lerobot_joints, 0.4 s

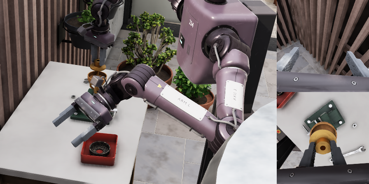R joints 128 35 -119 117 -71 24 -52, 425 -139 1052, 0 0 -100, 64 -77 0, 30. L joints 29 63 -22 121 -59 -68 121, 580 360 1091, 80 37 -47, 42 -91 0, 98. Torso joints 759. Base. Camera 662 1371 1839, -22 -83 -51, -97 21 9
{"right_j1.pos": 127.6, "right_j2.pos": 35.4, "right_j3.pos": -119.4, "right_j4.pos": 116.9, "right_j5.pos": -71.2, "right_j6.pos": 23.9, "right_j7.pos": -52.2, "right_grip.pos": 27, "left_j1.pos": 29.3, "left_j2.pos": 62.9, "left_j3.pos": -21.9, "left_j4.pos": 120.6, "left_j5.pos": -59.2, "left_j6.pos": -67.5, "left_j7.pos": 121.2, "left_grip.pos": 89, "t1.pos": 759.3, "forward.pos": 0.0, "left.pos": 0.0, "turn_left.pos": 0.0}

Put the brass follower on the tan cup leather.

{"right_j1.pos": 127.0, "right_j2.pos": 35.6, "right_j3.pos": -119.6, "right_j4.pos": 116.9, "right_j5.pos": -70.8, "right_j6.pos": 23.0, "right_j7.pos": -52.3, "right_grip.pos": 0, "left_j1.pos": 29.3, "left_j2.pos": 63.0, "left_j3.pos": -22.0, "left_j4.pos": 120.7, "left_j5.pos": -59.1, "left_j6.pos": -67.5, "left_j7.pos": 121.2, "left_grip.pos": 89, "t1.pos": 759.5, "forward.pos": 0.1, "left.pos": -0.3, "turn_left.pos": 0.0}
